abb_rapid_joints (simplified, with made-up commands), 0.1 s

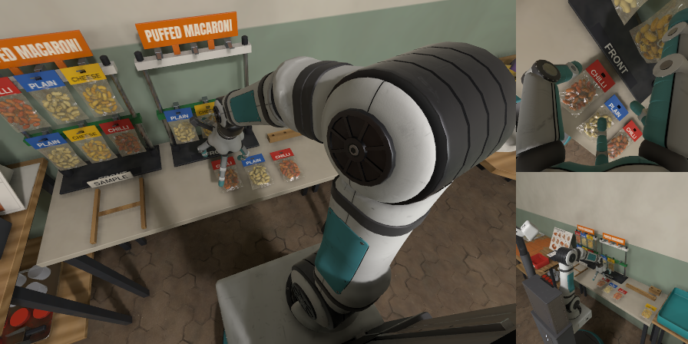R joints -10 1 127 3 28 99, 544 96 117, 40 10 -91, 2 -99 -10, 102, tips 0 -59 147, 113 -37 129, 35 48 147, -34 48 146, -111 -36 131. Torso joints 461. Base. Camera 12 162 680, 58 -20 -79, -33 -94 0
MoveAbsJ [-10.5,0.8,126.6,2.8,28.3,98.5], v10, fine, tool0;
g_MoveTo 102.1;
Set_thumb [0.0,-59.1,146.9];
Set_index [112.7,-36.8,129.3];
Set_middle [34.9,47.8,146.9];
Set_ring [-34.5,47.6,146.3];
Set_little [-111.4,-36.1,130.6];
Set_torso [461.4];
Set_base [0.0,0.0,0.0];

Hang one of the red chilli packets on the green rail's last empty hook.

MoveAbsJ [-11.1,4.2,121.6,1.3,39.4,100.4], v200, fine, tool0;
g_MoveTo 102.2;
Set_thumb [0.0,-59.7,146.1];
Set_index [112.6,-36.9,129.3];
Set_middle [35.2,47.2,147.0];
Set_ring [-34.6,47.9,146.3];
Set_little [-114.0,-37.0,128.0];
Set_base [-0.1,0.1,0.0];
